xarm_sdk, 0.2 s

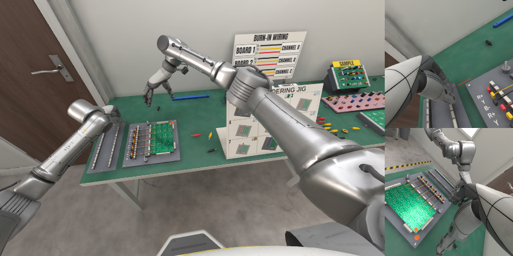R 724 55 148, -1 0 -100, -26 97 0, 104, tips 9 -10 133, 25 112 135, 7 113 135, -11 113 131. L 717 285 32, 8 -12 -99, -100 -1 -8, 0, tips 19 -46 121, 20 -55 123, 7 -47 74, -11 -44 66. Base. Camera 134 -9 597, 65 -10 -75, -15 -99 0
right.set_servo_cartesian([723.9, 55.4, 148.5, 179.9, -0.5, -164.9])
right.set_gripper_position(850)
right.move_thumb(8.7, -10.1, 133.0)
right.move_index(24.9, 112.3, 134.9)
right.move_middle(6.5, 112.7, 135.3)
right.move_ring(-11.4, 113.2, 131.3)
left.set_servo_cartesian([717.0, 284.5, 31.9, -175.7, -6.9, -89.9])
left.set_gripper_position(0)
left.move_thumb(18.9, -45.7, 121.5)
left.move_index(19.8, -54.7, 122.9)
left.move_middle(7.2, -46.8, 74.2)
left.move_ring(-10.6, -44.5, 65.7)
base.move(0.0, 0.0, 0.0)

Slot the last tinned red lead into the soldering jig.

right.set_servo_cartesian([724.1, 55.7, 148.4, 179.9, -0.5, -164.9])
right.move_thumb(8.8, -9.9, 133.1)
right.move_index(24.9, 112.2, 134.9)
right.move_middle(6.5, 112.7, 135.4)
right.move_ring(-11.4, 113.0, 131.4)
left.set_servo_cartesian([701.8, 231.2, 31.8, -180.7, -6.9, -90.3])
left.move_thumb(19.0, -49.2, 120.1)
left.move_index(20.3, -51.1, 120.9)
left.move_middle(7.1, -47.0, 75.5)
left.move_ring(-10.6, -44.4, 66.8)
